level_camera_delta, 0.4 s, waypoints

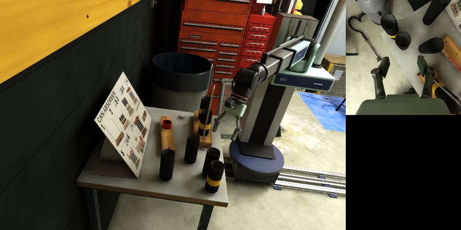R 253 547 736, -27 88 -39, -82 0 57, 69. Camera 731, 5 54 84, 100 -9 0

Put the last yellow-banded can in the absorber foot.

R473504389498483501500
